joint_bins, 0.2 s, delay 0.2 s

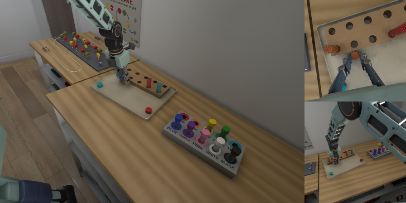R joints -48 56 -8 79 6 31 12, 528 436 29, 23 13 -96, 47 -88 -1, 27. Torso joints 370. Base. Camera 287 -248 517, 41 64 -65, 89 -45 10

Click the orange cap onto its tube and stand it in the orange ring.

128 124 128 129 128 131 128 1 128 128 128 128
